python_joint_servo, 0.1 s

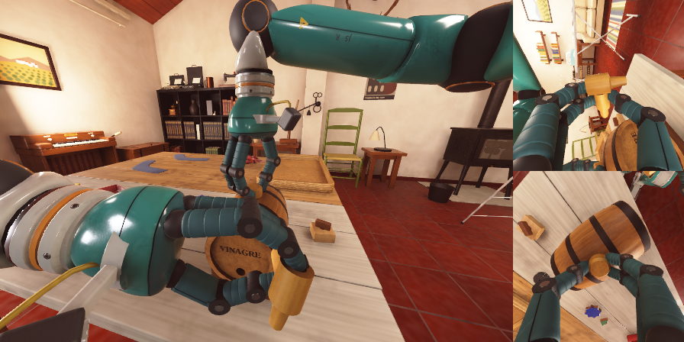R joints 88 52 -59 107 -95 96 138, 462 -115 179, -1 1 -100, -41 91 2, 21, tips 0 -20 145, 12 18 146, -12 19 145. L joints 101 51 -111 120 -136 -20 -160, 299 -86 173, -25 -93 -28, 10 26 -96, 17, tips 0 21 145, 12 -17 146, -12 -10 147. Torso joints 435. Base. Camera 192 -30 297, 91 -30 -30, -32 -95 0
right.servo_j([1.541, 0.910, -1.030, 1.871, -1.658, 1.684, 2.411])
right.gripper.move(0.021)
right.move_thumb(0.000, -0.020, 0.145)
right.move_index(0.012, 0.018, 0.146)
right.move_middle(-0.012, 0.019, 0.145)
left.servo_j([1.762, 0.891, -1.933, 2.096, -2.369, -0.343, -2.789])
left.gripper.move(0.017)
left.move_thumb(0.000, 0.021, 0.145)
left.move_index(0.012, -0.017, 0.146)
left.move_middle(-0.012, -0.010, 0.147)
torso.move(0.435)
base.move(0.000, 0.000, 0.000)

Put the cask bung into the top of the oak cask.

right.servo_j([1.540, 0.910, -1.030, 1.871, -1.658, 1.683, 2.410])
right.gripper.move(0.006)
right.move_thumb(0.000, 0.010, 0.130)
right.move_index(0.012, -0.005, 0.136)
right.move_middle(-0.012, -0.007, 0.132)
left.servo_j([1.662, 0.864, -2.011, 1.902, -2.526, -0.643, -2.809])
left.gripper.move(0.002)
left.move_thumb(0.000, -0.001, 0.136)
left.move_index(0.012, 0.000, 0.139)
left.move_middle(-0.012, 0.010, 0.137)
